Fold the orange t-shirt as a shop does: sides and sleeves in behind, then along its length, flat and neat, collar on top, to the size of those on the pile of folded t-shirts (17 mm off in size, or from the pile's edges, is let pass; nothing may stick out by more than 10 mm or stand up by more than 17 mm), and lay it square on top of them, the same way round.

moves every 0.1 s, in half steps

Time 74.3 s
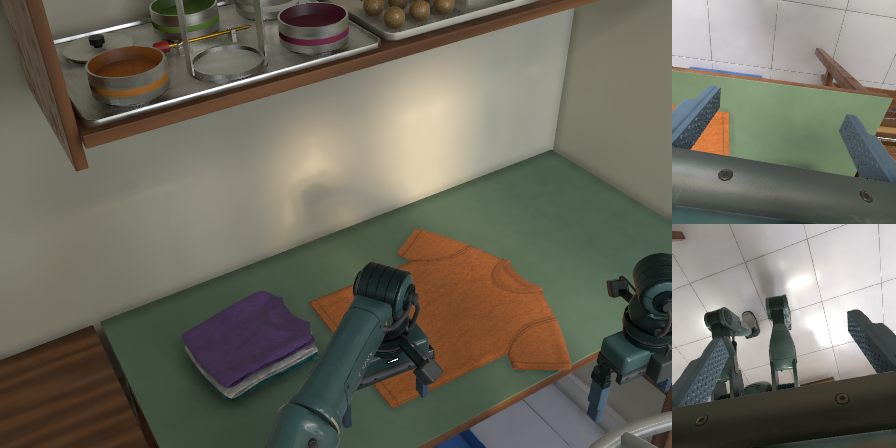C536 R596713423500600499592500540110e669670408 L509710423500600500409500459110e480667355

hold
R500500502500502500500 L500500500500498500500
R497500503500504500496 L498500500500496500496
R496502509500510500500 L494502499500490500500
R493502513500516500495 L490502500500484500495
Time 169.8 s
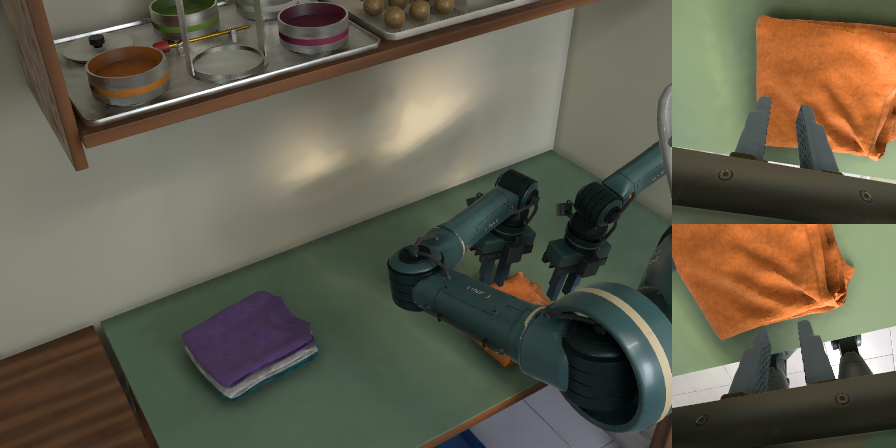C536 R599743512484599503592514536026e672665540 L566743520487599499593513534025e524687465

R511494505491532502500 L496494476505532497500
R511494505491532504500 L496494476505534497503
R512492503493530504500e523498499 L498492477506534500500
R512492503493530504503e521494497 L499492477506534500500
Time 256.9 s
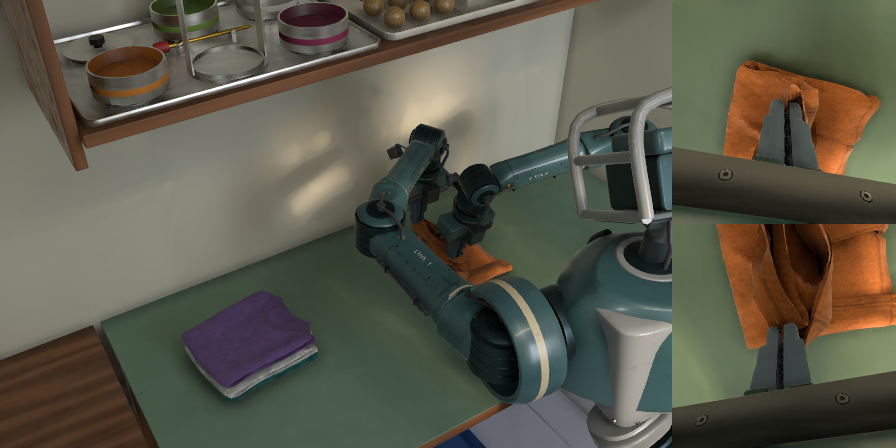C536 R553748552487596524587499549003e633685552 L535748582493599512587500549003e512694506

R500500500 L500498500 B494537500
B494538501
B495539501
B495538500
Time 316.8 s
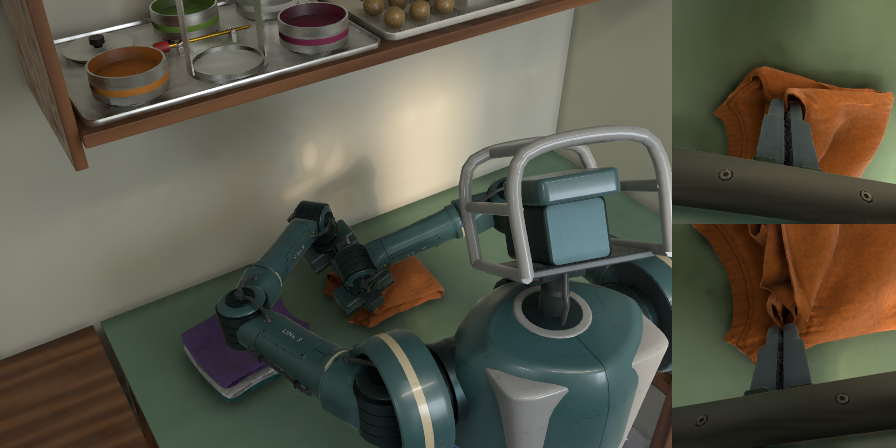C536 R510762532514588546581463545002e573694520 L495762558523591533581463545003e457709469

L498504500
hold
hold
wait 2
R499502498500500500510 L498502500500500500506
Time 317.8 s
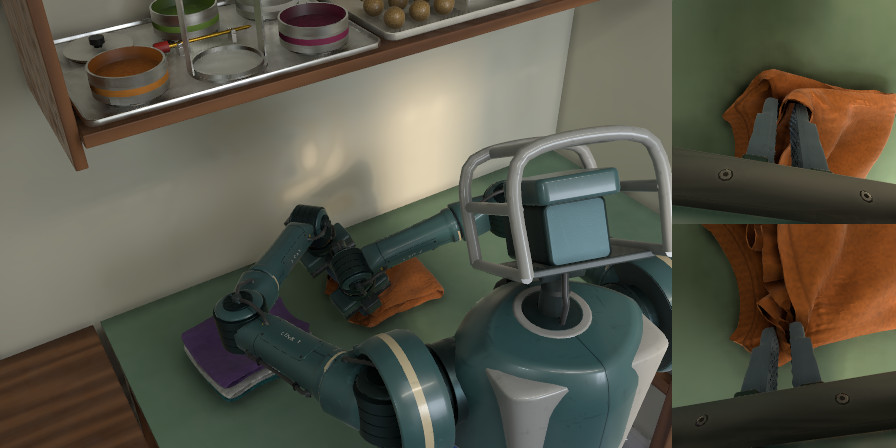C536 R508764531515588546581463545012e571695519 L493764557524591533581462546013e456709468

R491500496 L491500496
R487500493500500502500 L487500495500500502500
R485498492499500504500 L485500492499500504500
R485498492499498506500 L483500492498500508500
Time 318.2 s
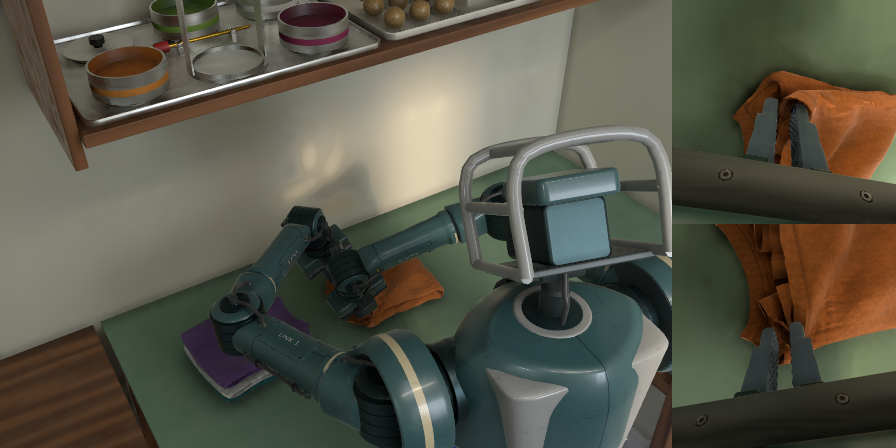C536 R506764529514588545581464545012e570695518 L491764556523592533581464546013e455709467

R483498492496500507500 L483498492496500507500
R485494492496500509500 L485492492496500507500
R485486492496500509500 L485486492496500509500
R489478495495500511500 L487480493495500511500
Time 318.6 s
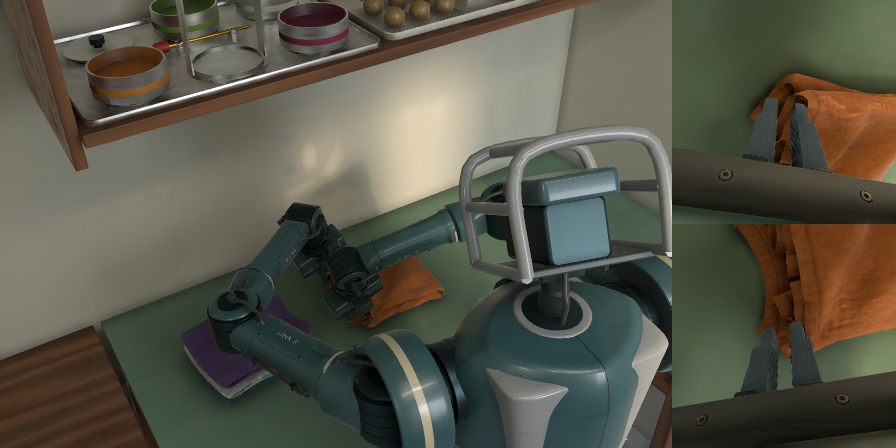C536 R503762528509590543583470547012e570695518 L488762554517594530583470547013e454707467

R491472496493500513500 L493472496493500513500
R497464497492500515500 L497466497492500515500
R502460500492500515500 L502460500492500517500
R507460504490500516500 L507460504492500517500
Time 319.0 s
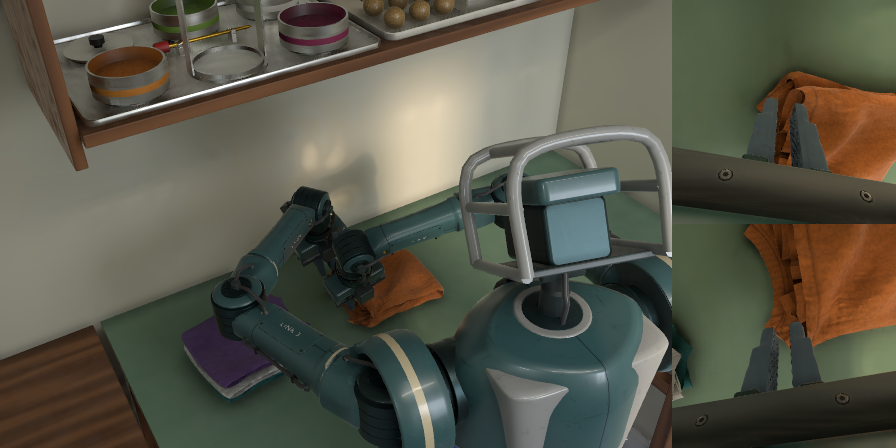C536 R502755527500593538586481548012e575692521 L487755553507597525586481548013e456702470

R515464508490500516500 L515464508490500516500
R522472512492500515500 L520472509492500517500
R524480512492500515500 L524480512492500515500
R522488512495500511500 L522488512495500511500
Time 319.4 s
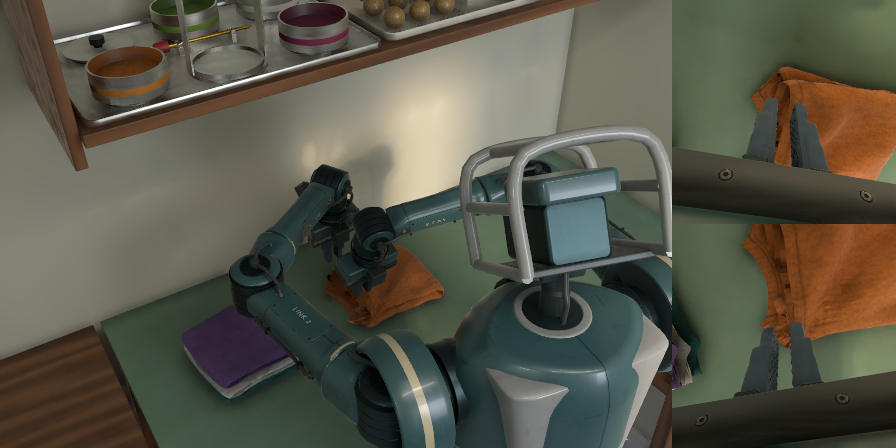C536 R506749529489594532587494549012e585690527 L490749556497598518587494549013e464696476

R516492510496500509500 L518492509496500509500
R509496504 L509496504
R504500501
hold
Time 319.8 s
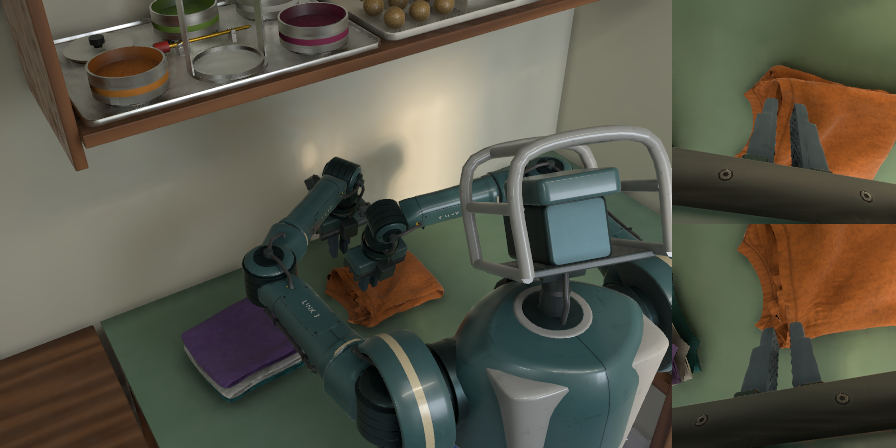C536 R508748530485594530587498549012e590690528 L493748557493598516587498549013e467695479

hold
R501500502500500500503 L504502501
R505500503500500502506 L507502504500500502505
R511502507497500503500 L513502507
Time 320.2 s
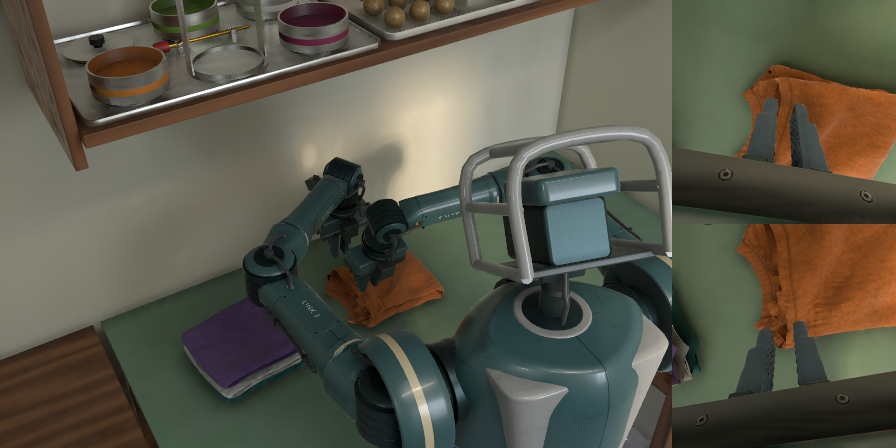C536 R508748531485594529587499549018e590690529 L494748557492598516587499549016e468695480

R518502509497500503507 L518500509497500503510
R522502512497500505500 L522502510497498505500
R526504513497500505507 L528504513496500507507
R528506513496500507500 L531506516496500507500
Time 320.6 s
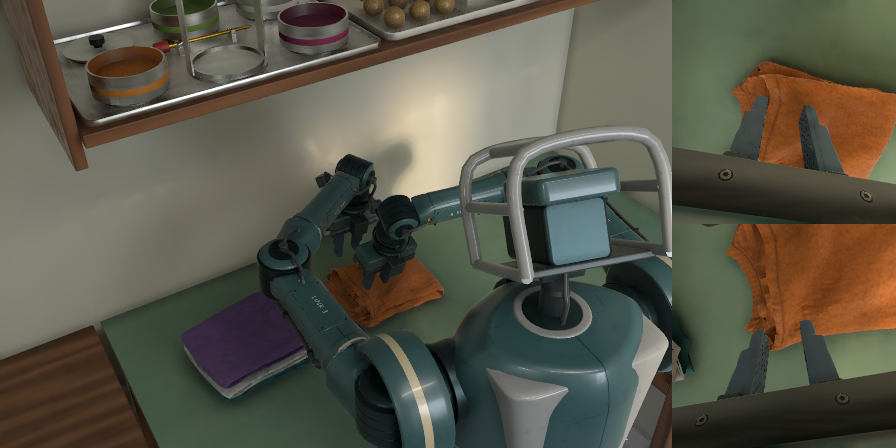C536 R513748533482594527587503549032e597691531 L498749560489598514587503549033e474695483

R528506513496500507507 L531506516496500507507
R528508513496500507500 L530508514496500507500
R524510512497498505507 L528512513497500505506
R524514512497500505500 L528514513497500505500
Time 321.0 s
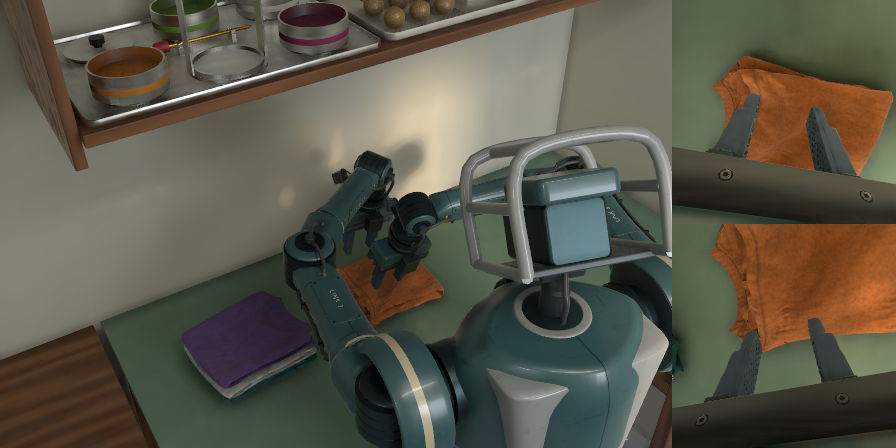C536 R518750536477594524587509549047e605693533 L504750563484598511587509549046e484695488

R524516512496500507504 L526514513496500507505
R522516510497500505500 L522514510498500508500
R517512506497500505500 L518512509499500506500
R509508504 L511510507
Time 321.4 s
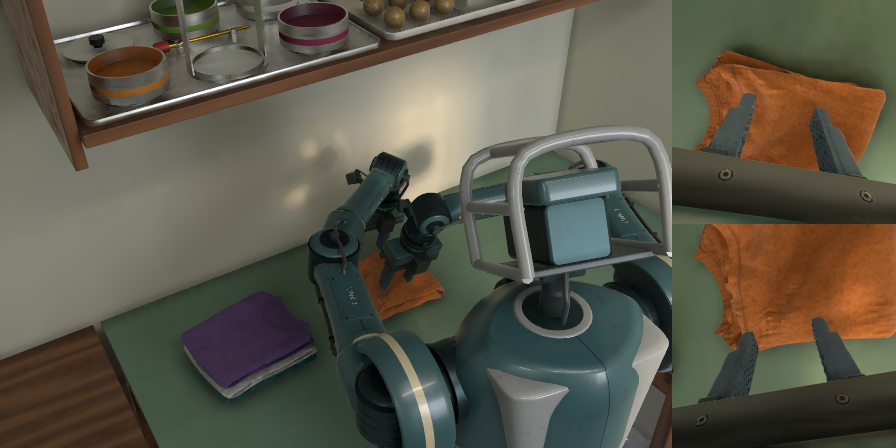C536 R523753538473594522586514549051e612696534 L509753565480598508586514548051e494697490

R505506503 L507506504
hold
hold
hold
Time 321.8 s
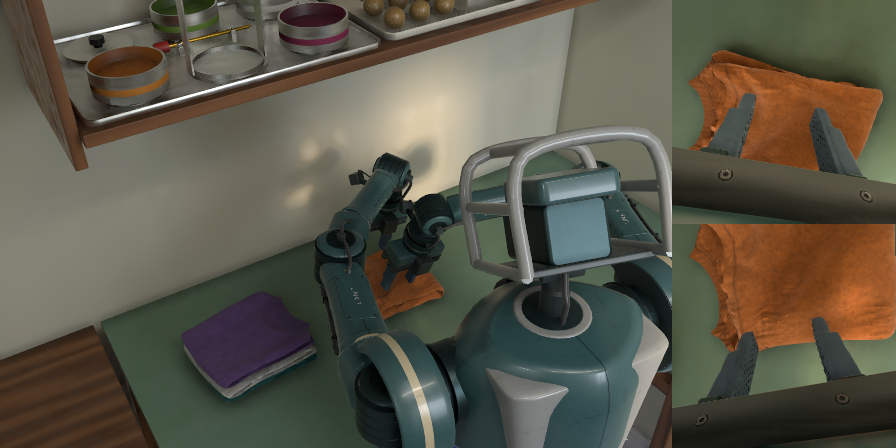C536 R524754538472594521586514549051e613696534 L510754566479597508586514549051e495697491

B500498500
B501492500
B502485500
B503478500
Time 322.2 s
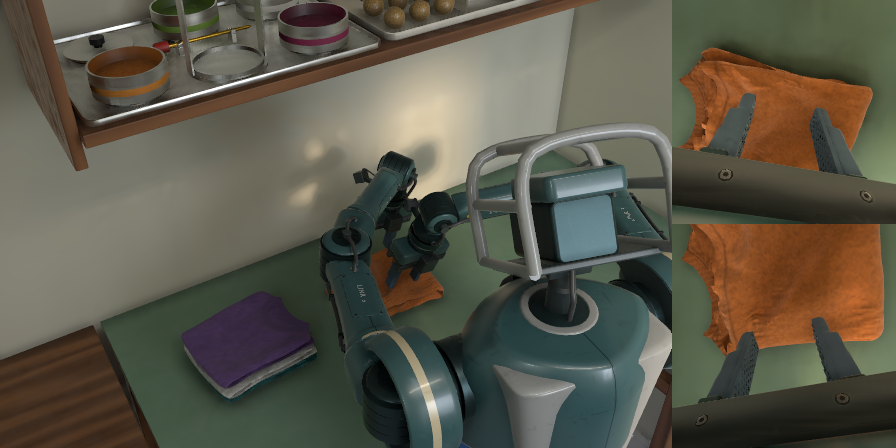C536 R527754540472594522586514549051e616696535 L514754568479598508586514549051e498697492

B504472501
B504468501
R502500500 B504467501
B504469500
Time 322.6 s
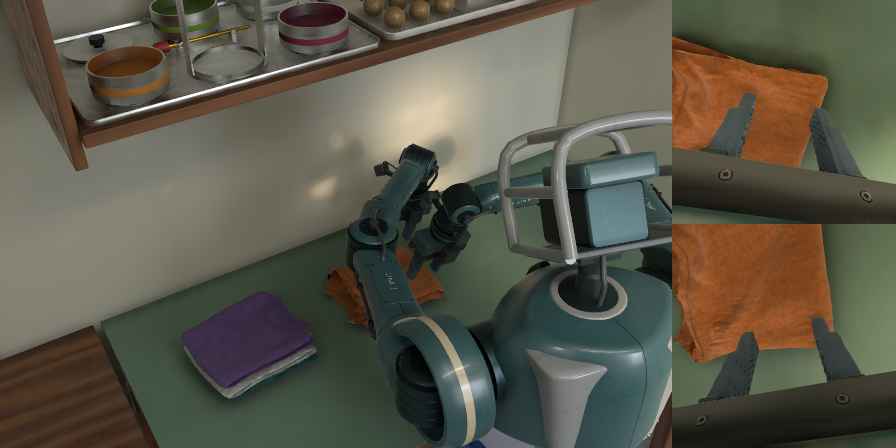C536 R539754547472594521586514549051e627696542 L525754574479597508586514549051e509697498

B504473500
B503478500
B502485501
B501493500
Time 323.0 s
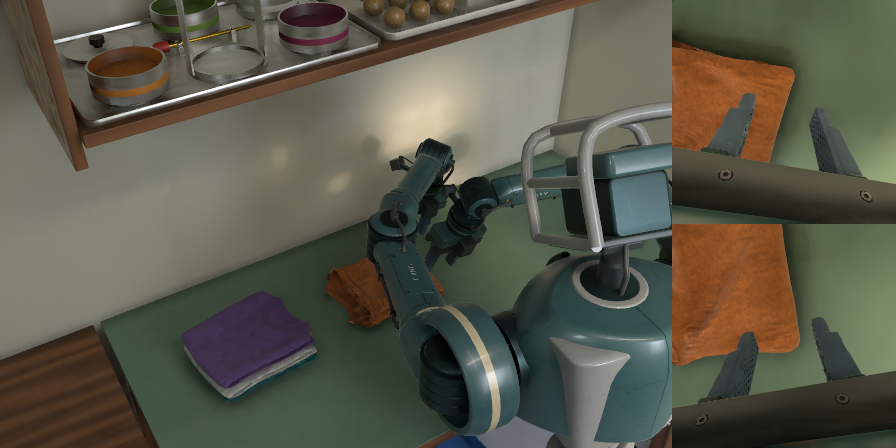C536 R546754551472594521586514549051e636696547 L533754578479597508586514549051e518697503

hold
hold
hold
hold
R502502500 L502502500
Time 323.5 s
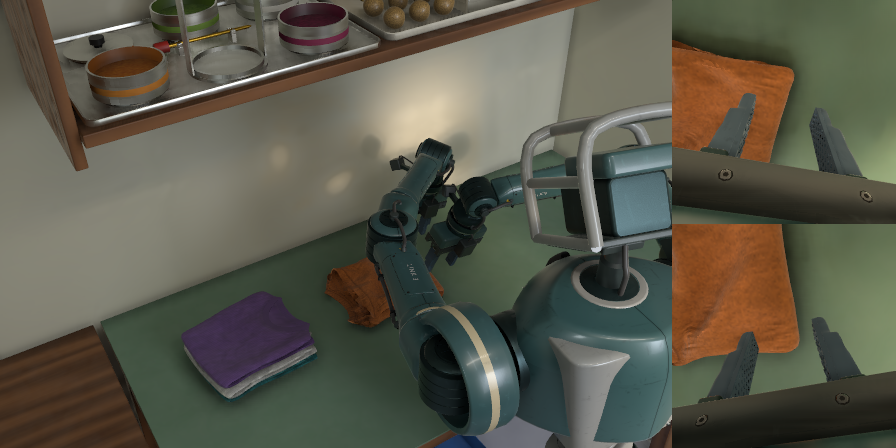C536 R546754551472594521586514549051e636696547 L532754578479597508586514549051e518697503

R504504501 L502504500
R507508504 L503510503
R509512506 L503514503
R509516504 L505518503
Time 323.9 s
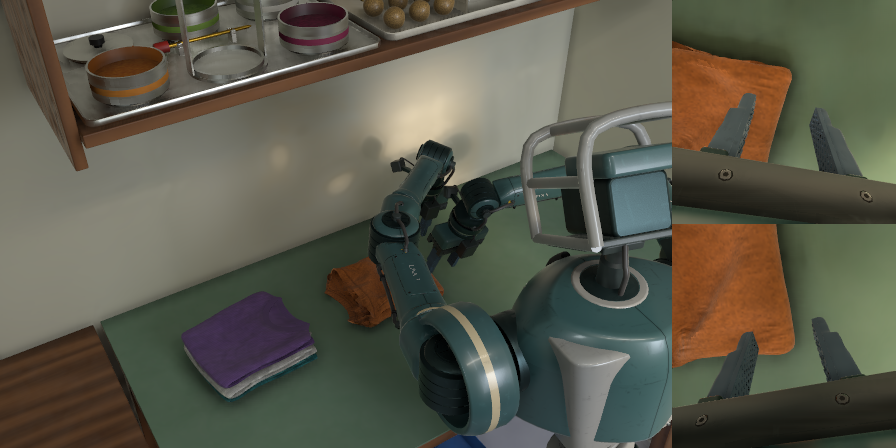C536 R547756552472594521586514549051e637697547 L533756579479598508586514549051e519698503

R509520504 L506520501
R507522504 L504522501
R505522503 L500522502
R504522501 L498522500
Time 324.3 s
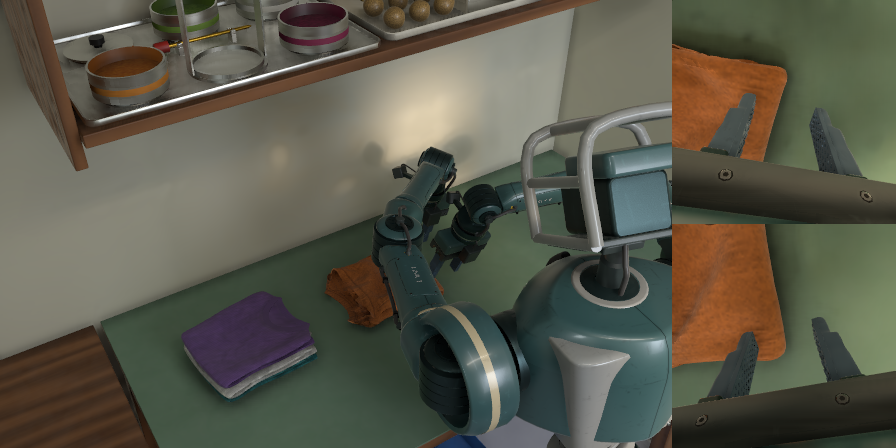C536 R549760552472594521586514549051e639699547 L534760579479598508586514549051e521700504

R500522498 L499522498
R495522497 L495522497
R491520496 L491518496500500502500
R491516494 L489516495
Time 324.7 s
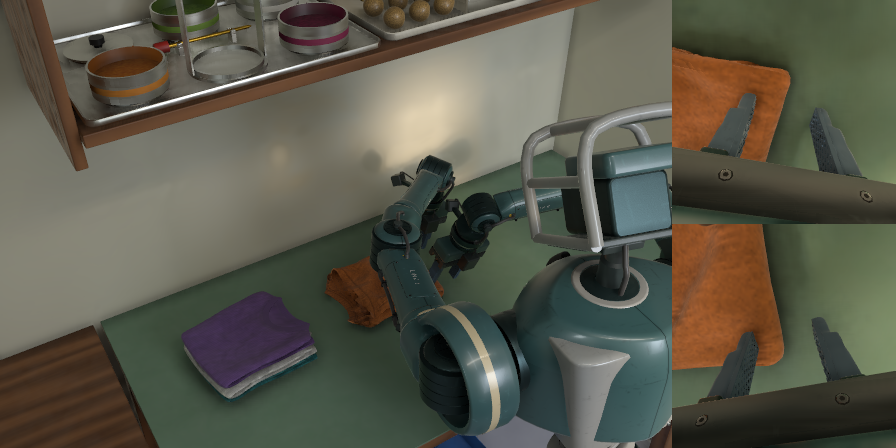C536 R548765552472594521586514549051e638701547 L533765578479597508586515549051e520703503

R491512494500502502500 L493512494
R493508496 L495508495
R497504497500500500500 L495504497
R499502498
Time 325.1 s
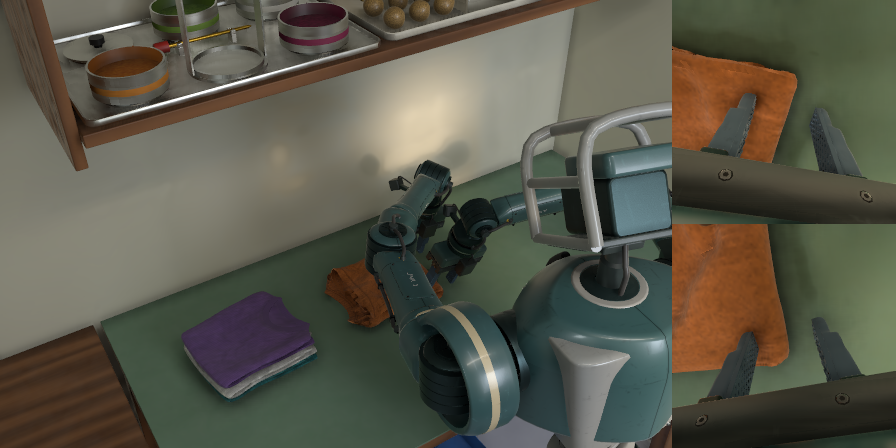C536 R547766551472594521586515548051e636703547 L531767577478597508586515549051e517703503

hold
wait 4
R500502502 L500502502
R498506501 L500508502
R498510501 L498512501
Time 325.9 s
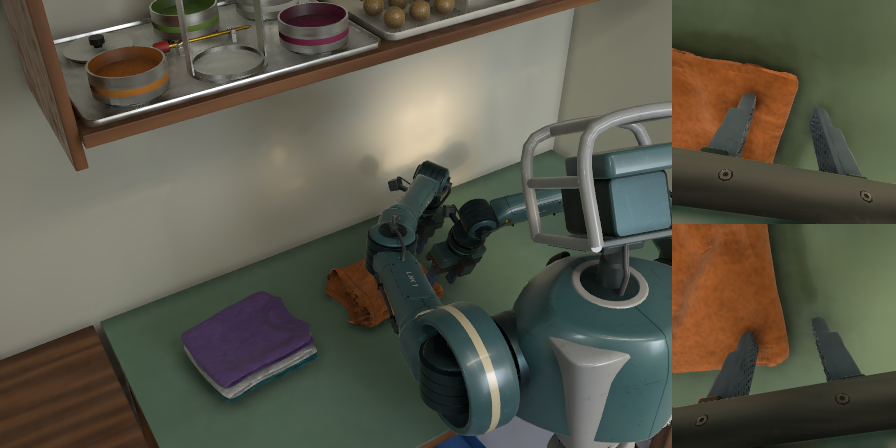C536 R547767551472594521586515548051e636703547 L531767577479597508586515549051e518704503

R498510501 L498512501
R498506501 L498510501
R498504501 L498508500
L498506500
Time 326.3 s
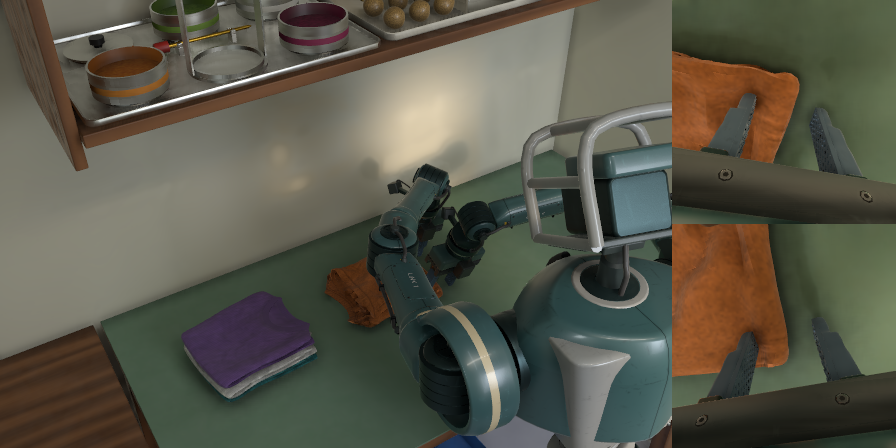C536 R546768551472594521586515548051e635704546 L531769577478597508586515549051e518705503

hold
L498506500
R500504502
R498504501500500500495 L496506499498500500495
R496504499500500502500 L494506499498500501500
R494504499497500503493 L492506498497500503491
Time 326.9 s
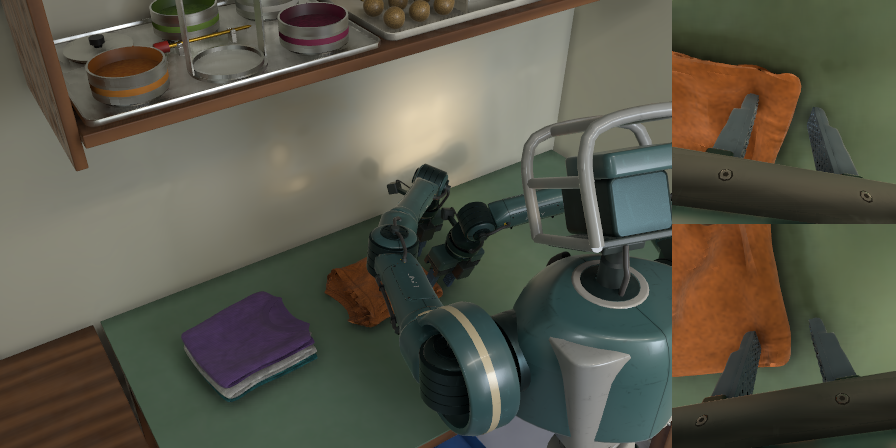C536 R546769551471593521586515549046e635704546 L531769577479597508586515549046e518705503

R494504499497500503500 L492506498499500506500
R494504499497500503494 L493506496499500506495
R492504498499500506500 L493506496497500505500
R494504499497500505495 L492506498497500505494
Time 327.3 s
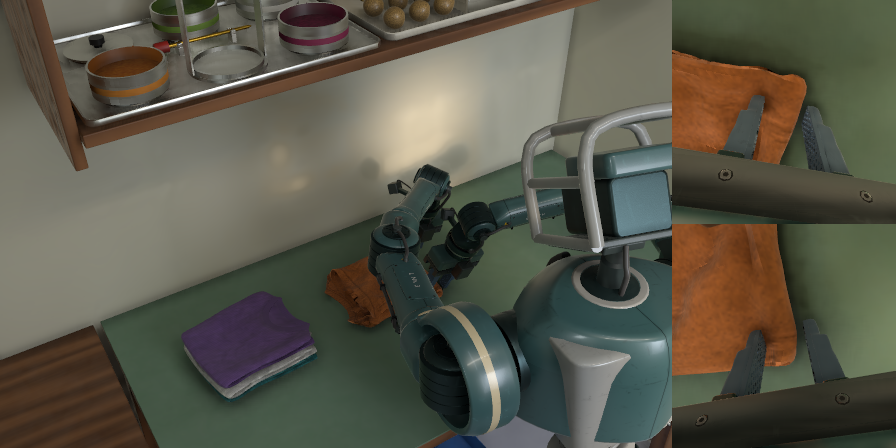C536 R545769550468593520586519548035e636705546 L530769577475597506586519548036e519705503

R494504499497500505500 L490506498496500507500
R494504499496500507495 L491506496496500507493
R492504498496500509500 L491506496494500509500
R494504499496500509492 L492506498494500509495
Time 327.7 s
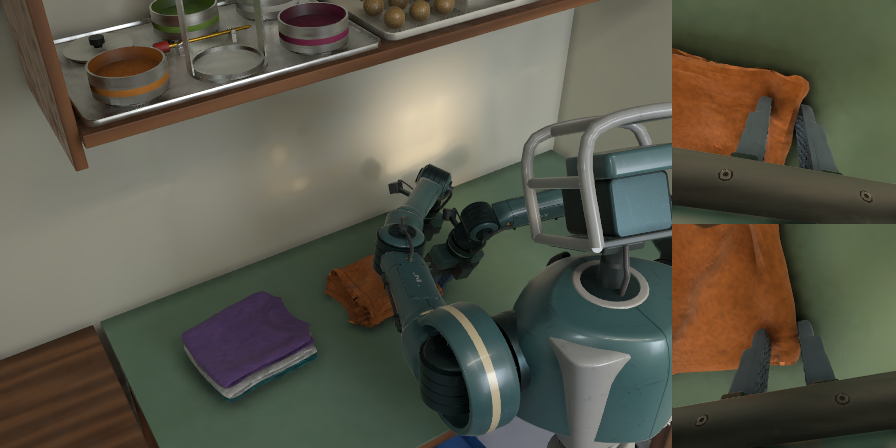C536 R544768550464592517585525547026e638706546 L528769576470595503585525547024e522705504

R493504496493500511500 L492506498493500511500
R495502497493500511496 L493506496495500511494
R494502499494500509500 L491506496495500511500
R492502498496500507494 L491504496496500507494
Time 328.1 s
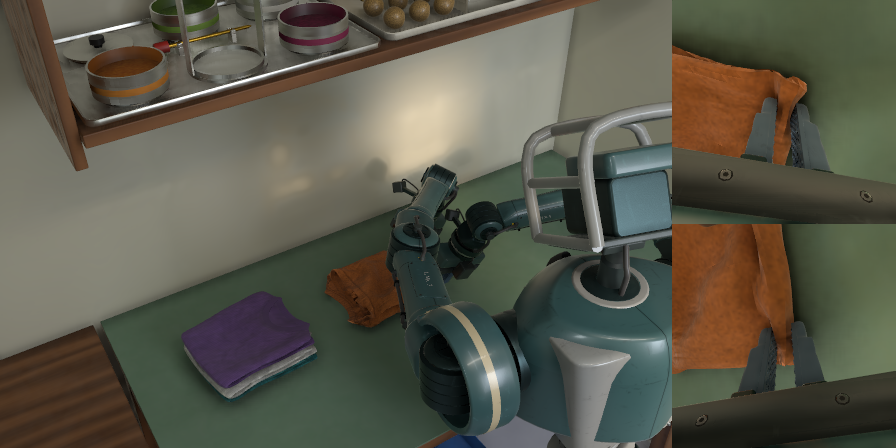C536 R543768549457590513583533546015e640708546 L528769576463593500583532546015e528705504

R493502496 L491504496
R493502494500500500496 L493504496498500501496
R493502496 L493504496
R497506497 L495506497
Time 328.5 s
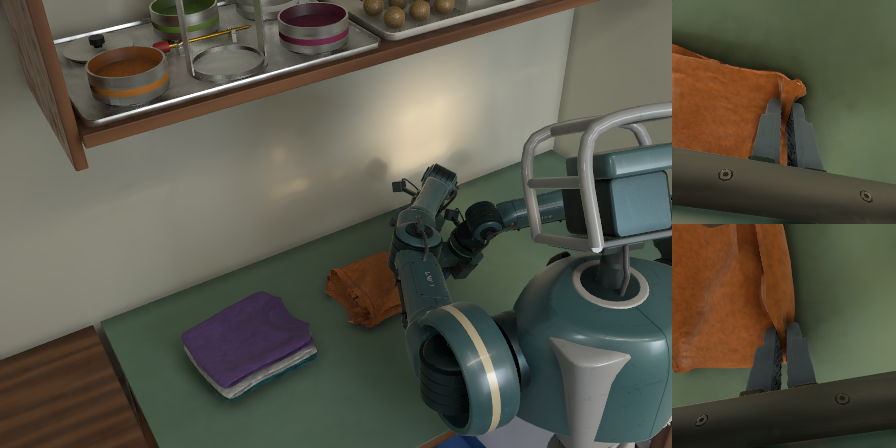C536 R541768549456589513582534546007e640708546 L526768575462592499582534546007e528705504

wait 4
L496506499
hold
hold
R499508498
hold
R499506496
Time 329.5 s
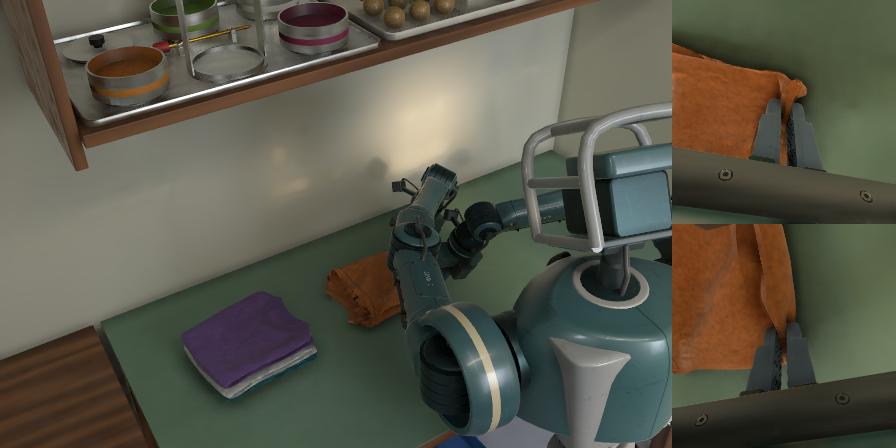C536 R541768549456589513582534546007e640708546 L526768575462592499582535546007e527705504

hold
R500506498 L498506500
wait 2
L496508499
hold
R499508498 L498506500
L498506500
R501506496
R501506496
L496508499
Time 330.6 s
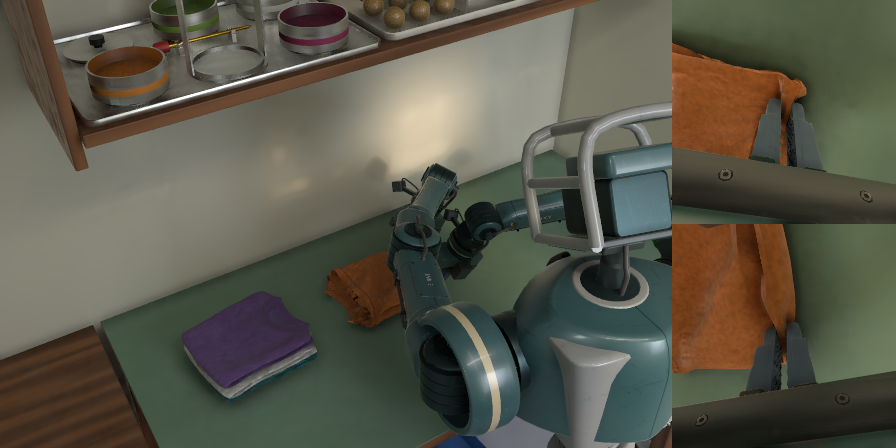C536 R541768549456589513582534546007e640708546 L526768575462592499582535546007e528705504

hold
L498506500
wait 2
R499508498 L496508499
hold
R501506496 L498506500
R501506496 L498506500
hold
R499508498 L496508499
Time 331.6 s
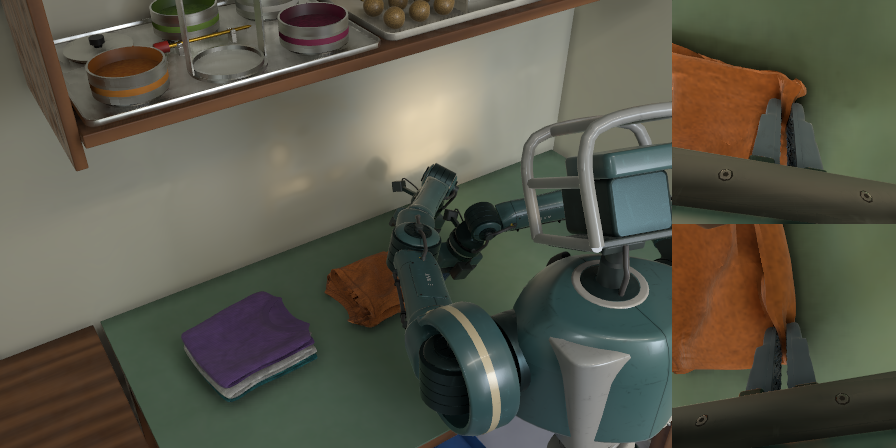C536 R541768549456589513582534546007e640708546 L526768575462592499582535546007e528705504

hold
L498506500
R501506496 L498506500
hold
R500508498 L496508499
hold
L498506500
hold
L498508500
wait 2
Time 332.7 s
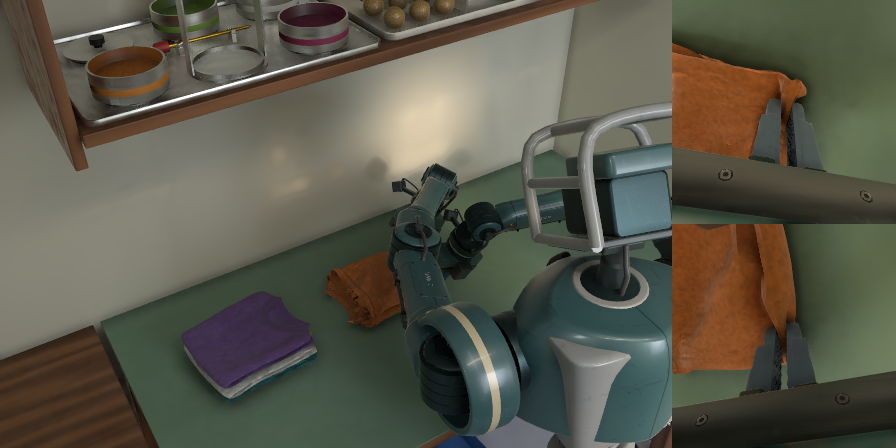C536 R541768549456589513582534546007e640708546 L526768575462592499582535546007e528705504

hold
hold
R501506496
hold
R499508498
R499508498 L498506500
hold
R501506496
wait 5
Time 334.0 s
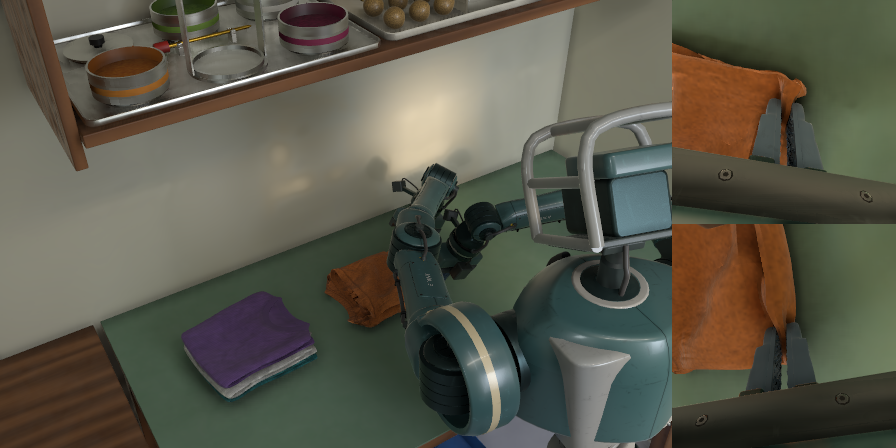C536 R541768549456589513582534546007e640708546 L526768575462592499582535546007e528705504

R499506498 L496504499500500498500
R499502498 L496502499
R499496496501500496500 L496498499501500496500
R499490496501500494500 L496492499501500494500
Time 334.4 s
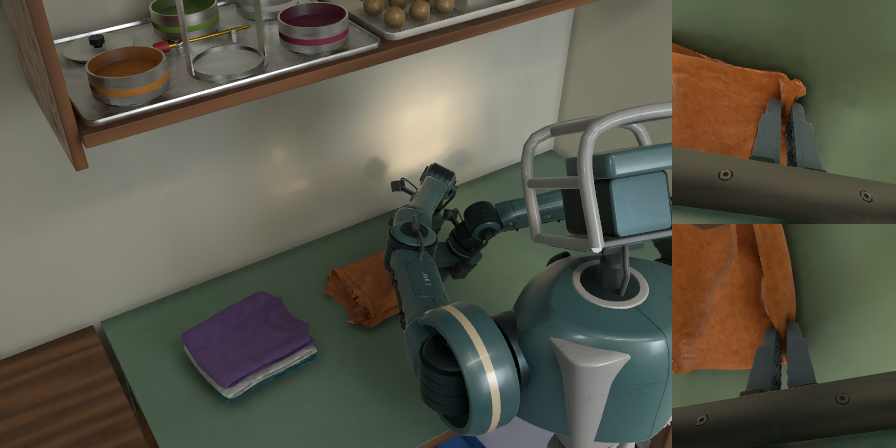C536 R541767549457589514582533546007e639708546 L526767575463593499582533546007e525704504

R497484497502498492500 L494484499504500493500
R495478497502500492500 L495478497504500493500
R493472496504500491500 L493472496504500491500
R491468496507500489500 L491468496505500489500
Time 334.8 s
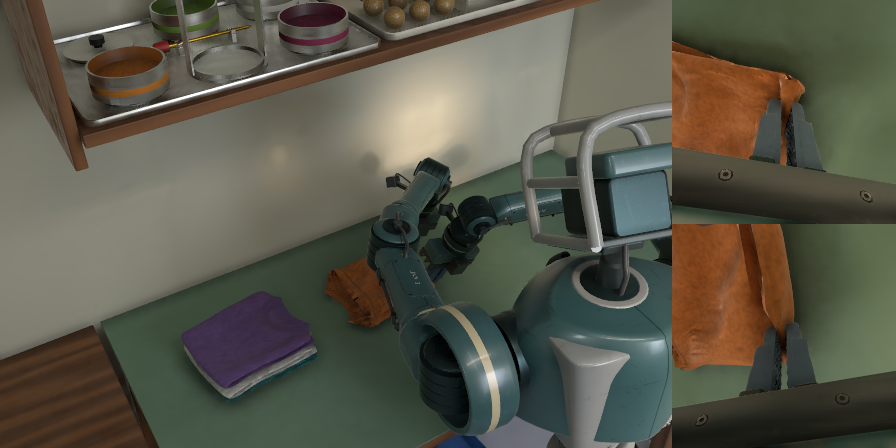C536 R540763548462591515584527547007e635704546 L525763574468595502584527547007e517701503

R489466495507500489500 L489466495507500489500
R487468495505500489500 L489470493507500489500
R487468493505500489500 L487468493505500489500
R485470492505500489500 L485470492505500489500
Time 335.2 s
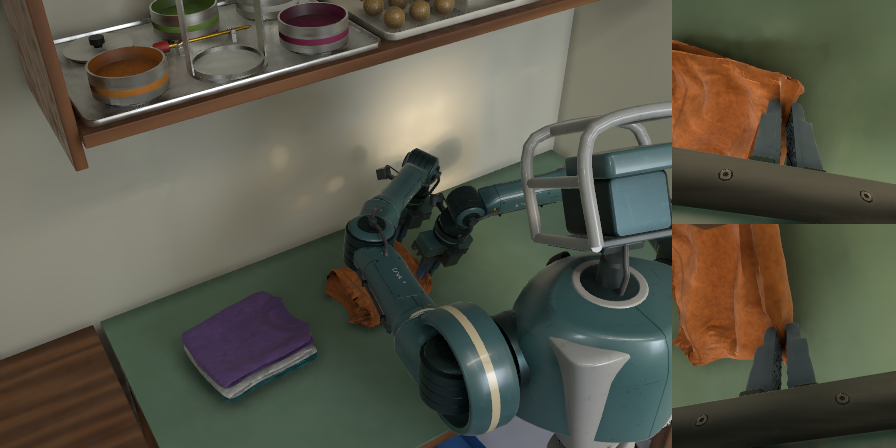C536 R538756547469593519586518548007e629699546 L522756573476597507586518548007e507697500

R483472492505500489500 L483472492505498489500
R483474492505500489500 L482474491505498489500
R482474489507500489500 L482474489505500489500
R480476489507500489500 L480476489505500489500
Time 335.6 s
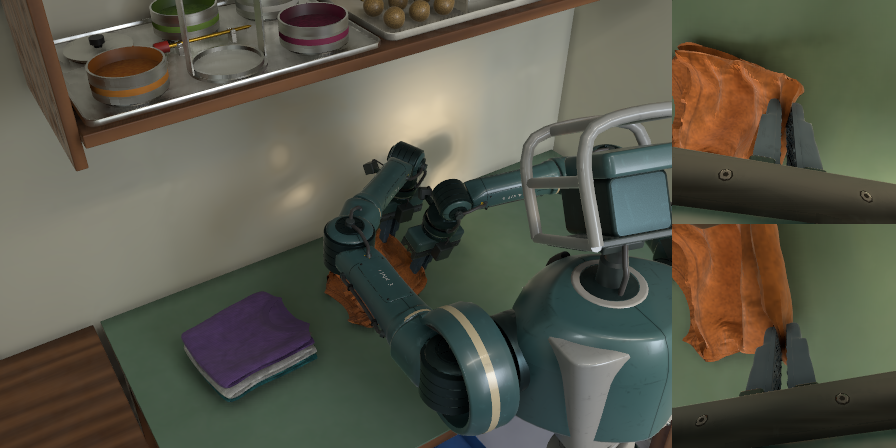C536 R534750545476594523587510549007e621694544 L519750571483598510587509549007e498695496

R480480489505500489500 L480480491505500489500
R482484491504500491500 L482484491504500491500
R485488492504500493500 L485486492504500493500
R489490493 L487488493503500495500
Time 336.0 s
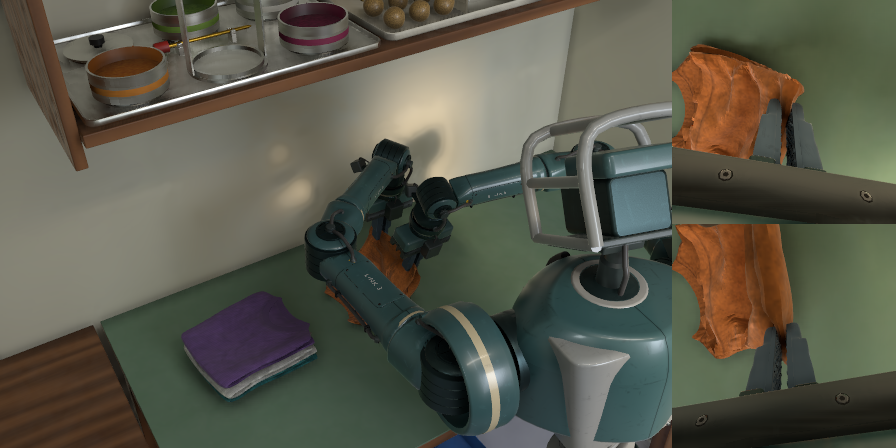C536 R530747543483595527587502549007e613690542 L515747569490598514587502549007e491694492

R493494496503500497500 L491494496
R494496499 L494498499500500498500
hold
hold
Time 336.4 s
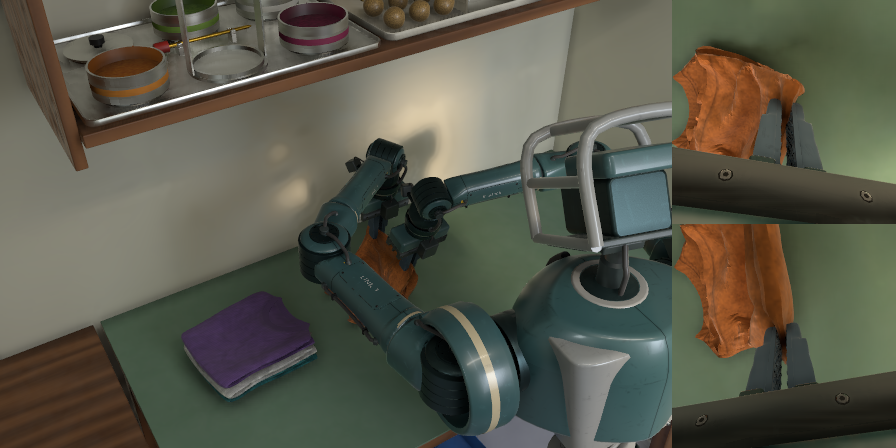C536 R529746542484595528587500549007e611689541 L514746568492599515587500549007e489694491

hold
L500500500 B500502501
B500506502
B499511505
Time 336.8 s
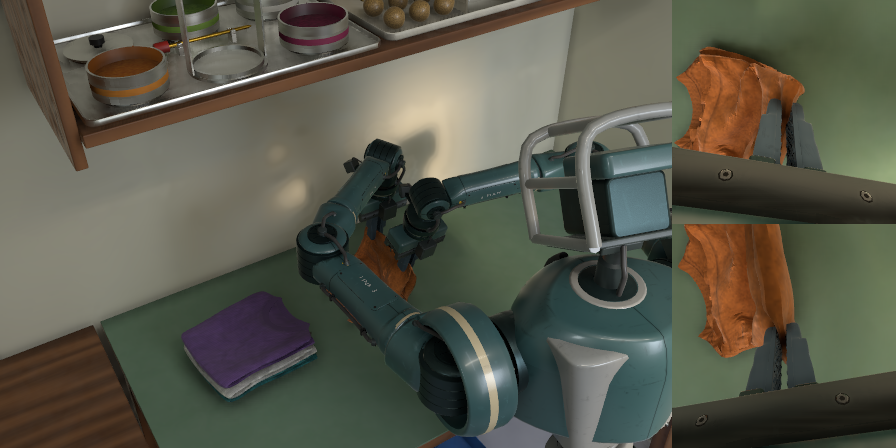C536 R527746541484595528587500549007e610689541 L512746568492599515587500549007e488694490

B499517508
B498523510
B498528512
B497531513
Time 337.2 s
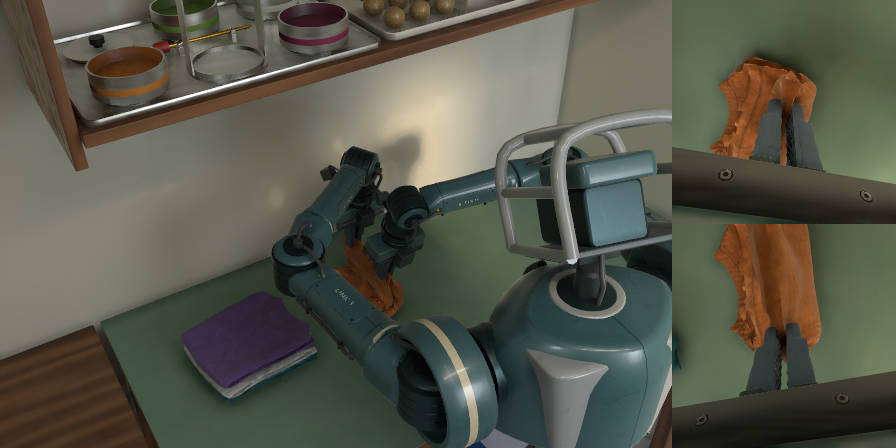C536 R515746535483595527585500552007e599689537 L499746560491599515585500552007e479694484

B497534515
B497536516
B498537516
B498536515
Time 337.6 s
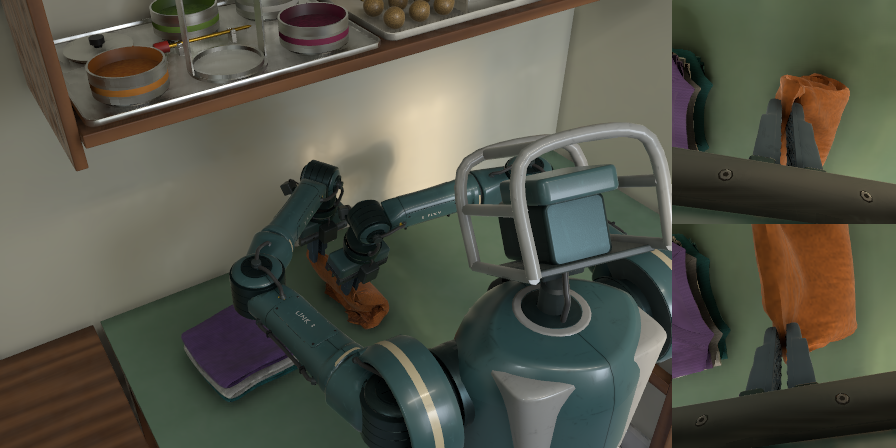C536 R497746524482595527583500556007e581689531 L479746549491599514583500556007e463694472

B497535515
B497532515
B498529513
B498525511
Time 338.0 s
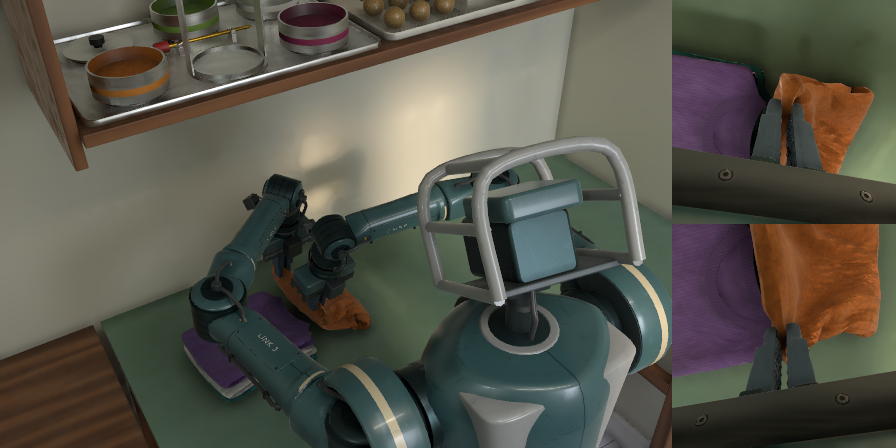C536 R481746514481595526581500559007e565689524 L463746539490599514580500559007e450694460

B498520508
B499514506
B500508504
hold
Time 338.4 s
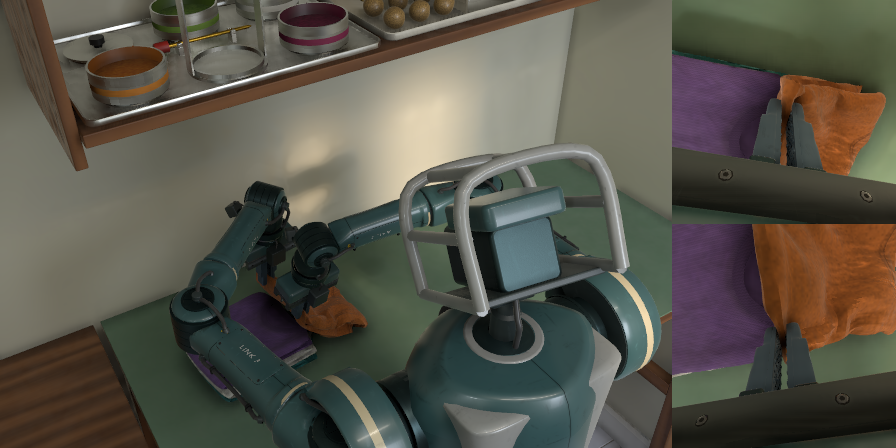C536 R475746510481595526580500561007e557689520 L456746534490599514580500561007e443694454

hold
hold
hold
hold
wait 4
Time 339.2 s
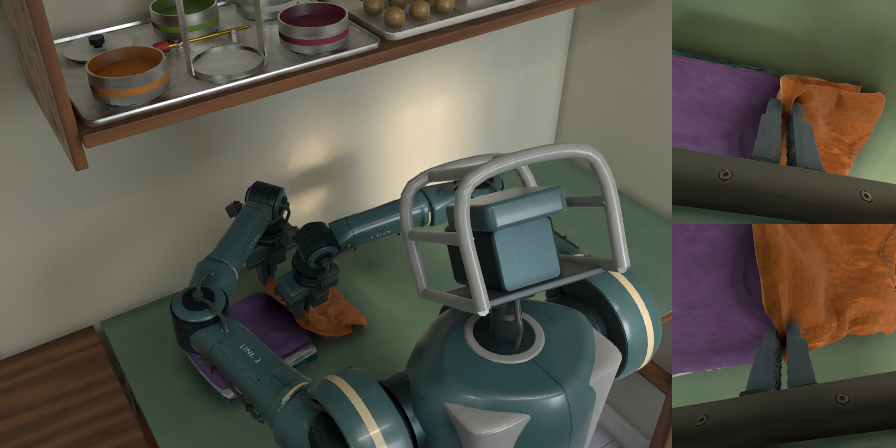C536 R475746510480595525580500561007e557689520 L457746534490599514580500561007e443694454

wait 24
B499502500
B498508500
B497516499
B496524499
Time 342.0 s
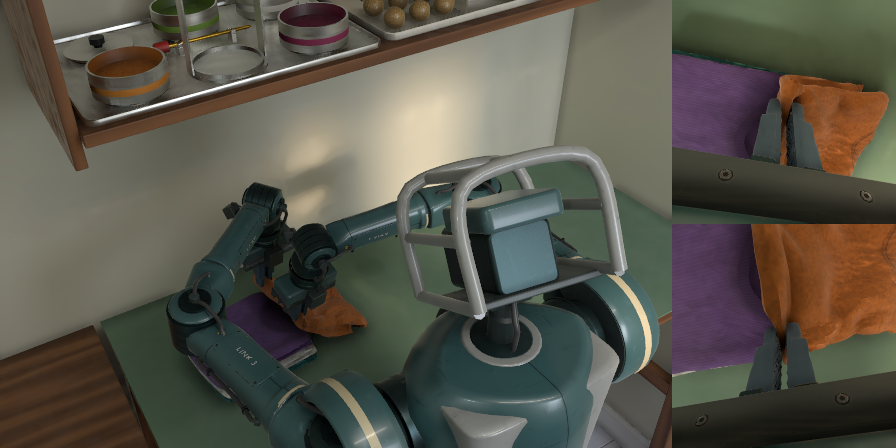C536 R473746508480595525580500560007e555689518 L455746532490599514580500561007e441694452

B494529499
B493532499
B493533499
B493533499
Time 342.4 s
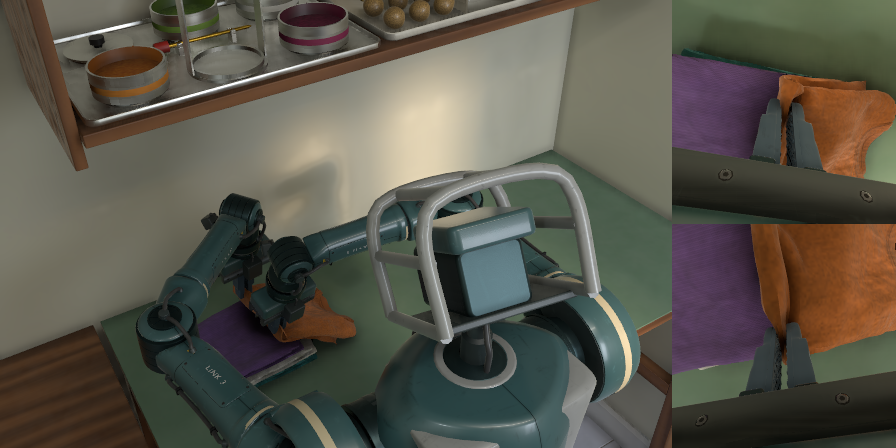C536 R463746500481595526580500560007e545689510 L445746524490599514580500560007e431694444

B494531499
B495526499
B496520499
B497513499
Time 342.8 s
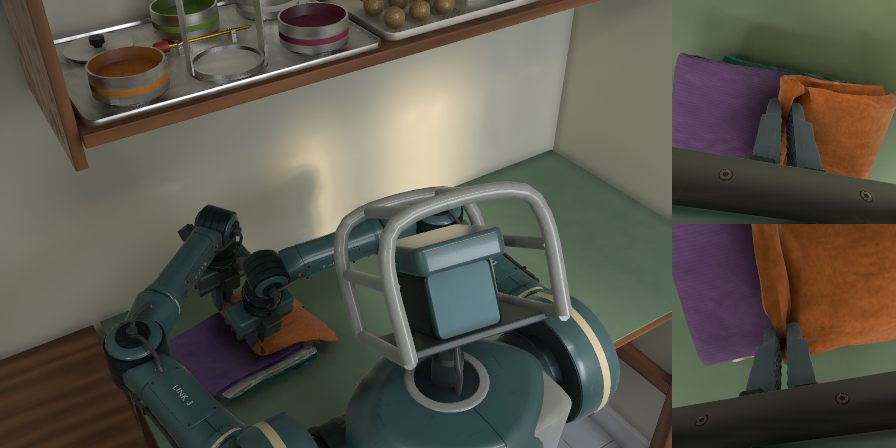C536 R454746492481595526580500560007e536689502 L436746516490599514580500560007e422694437

hold
hold
hold
B500501500
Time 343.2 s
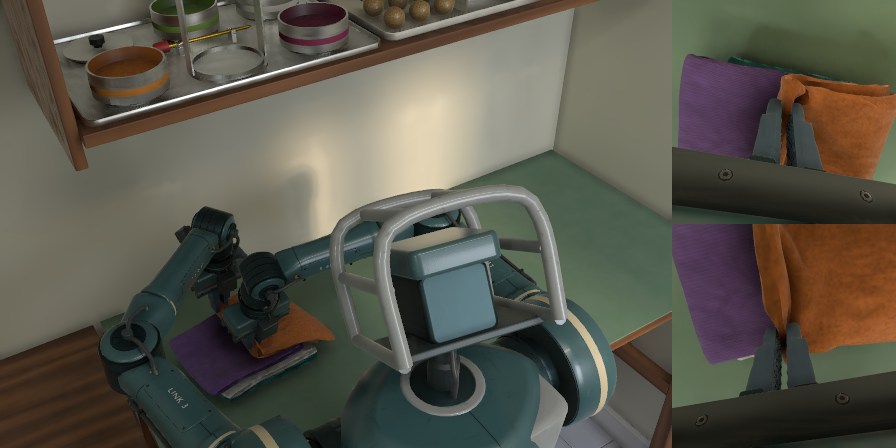C536 R454746492481595526580500560007e535689501 L435746516490599514580500560007e421694436

hold
hold
hold
hold
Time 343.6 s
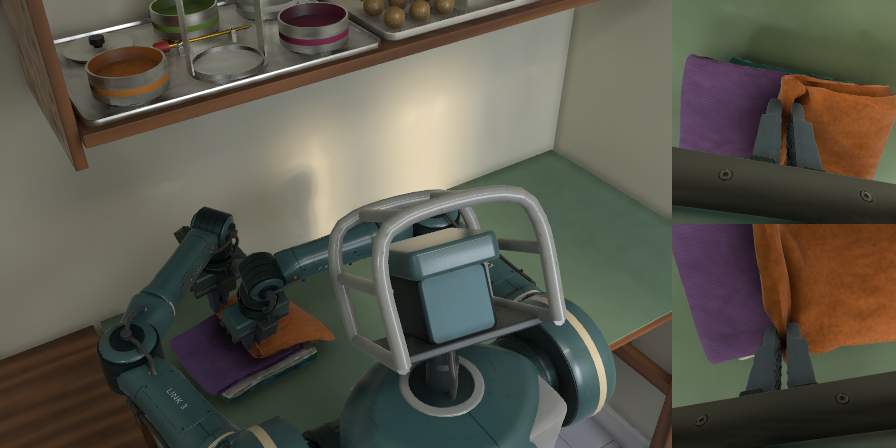C536 R453746491481595526580500560007e535689501 L435746516490599514580500560007e421694436

hold
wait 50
R502498500 L502498500
R501496502 L501496502
R503492503502500499500 L503492503500500498500
